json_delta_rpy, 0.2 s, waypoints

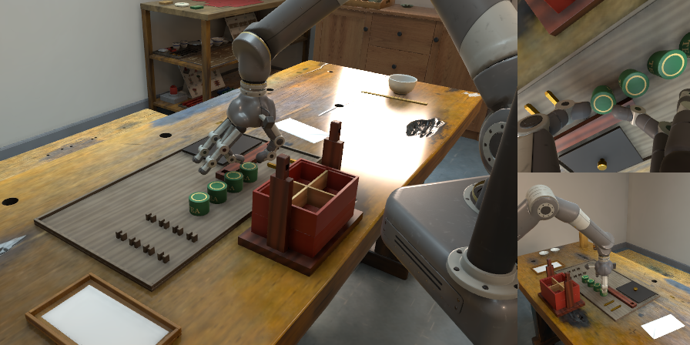R 580 268 53, -1 3 -100, -8 100 3, 30, tips 0 -31 157, 30 121 160, 0 22 157, -30 121 160. Base. Camera -400 562 567, 84 -27 -47, -29 -96 4

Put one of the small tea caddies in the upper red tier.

{"arm": {"position": {"x": 0.0, "y": -0.4, "z": -6.9}, "rotation": {"roll": 0.0, "pitch": -0.1, "yaw": 0.0}, "grip": 0.27, "thumb": {"thumb_x": 0.0, "thumb_y": -2.8, "thumb_z": 0.3}, "index": {"index_x": 0.0, "index_y": 3.1, "index_z": -3.0}, "middle": {"middle_x": 0.0, "middle_y": 9.0, "middle_z": 3.8}, "ring": {"ring_x": 0.0, "ring_y": 3.5, "ring_z": -3.3}}}
